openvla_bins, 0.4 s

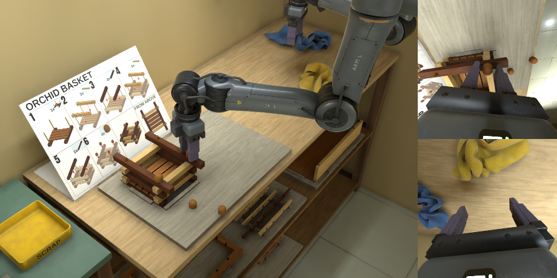R 318 -382 1715, 0 78 63, -41 57 -71, 94. L -54 36 1283, 0 78 63, 51 54 -67, 36. Base. Camera 958, 0 -78 -63

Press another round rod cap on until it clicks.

128 128 128 128 128 128 255 128 112 114 128 128 128 105 128 128 128
